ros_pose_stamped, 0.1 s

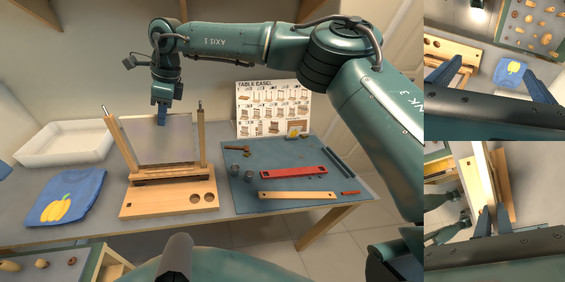R 517 61 320, 3 26 -97, 100 -7 1, 12. L 290 300 410, 0 0 -100, 0 100 0, 110. Base. Camera 112 -14 576, 74 -13 -66, -17 -99 0
right_pose: {position: {x: 0.5171, y: 0.0608, z: 0.3202}, orientation: {x: -0.725, y: -0.677, z: -0.099, w: 0.085}}
right_gripper: {position: 0.0119}
left_pose: {position: {x: 0.2901, y: 0.3002, z: 0.4095}, orientation: {x: -0.001, y: 1.000, z: 0.000, w: 0.000}}
left_gripper: {position: 0.1100}
base: {forward: 0.0000, left: 0.0000, turn_left: 0.000}

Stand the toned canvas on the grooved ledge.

right_pose: {position: {x: 0.5131, y: 0.0605, z: 0.3072}, orientation: {x: -0.725, y: -0.676, z: -0.096, w: 0.089}}
right_gripper: {position: 0.0074}
left_pose: {position: {x: 0.2903, y: 0.3004, z: 0.4092}, orientation: {x: -0.001, y: 1.000, z: 0.000, w: 0.000}}
base: {forward: 0.0001, left: 0.0001, turn_left: 0.000}
